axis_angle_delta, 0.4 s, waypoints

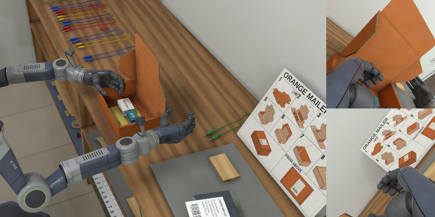R 705 -201 956, 64 77 0, 77 -64 -1, 50, tips 16 15 124, 21 80 125, 4 81 126, -12 81 122, -28 83 110. L 552 35 927, 13 -99 -8, -99 -13 -4, 52, tips 15 -13 124, 21 -80 125, 4 -80 125, -12 -81 121, -27 -82 109. Base. Camera 165 -1164 1925, 34 68 -65, 91 -41 4

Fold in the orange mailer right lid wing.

right position: -1.8 0.6 0.3; rotation: 0.04 -0.12 -0.99 7.7; gripper: 5.5; thumb: -0.3 -0.5 0.0; index: 0.0 0.0 0.0; middle: 0.0 0.0 0.0; ring: 0.0 0.0 0.0; little: 0.0 -0.1 0.0
left position: -0.1 0.3 -1.7; rotation: -0.93 0.36 0.01 5.3; gripper: 5.2; thumb: 0.0 0.0 0.0; middle: 0.0 -0.1 0.0; little: -0.2 0.0 -0.1
base: 0.0 0.0 0.0
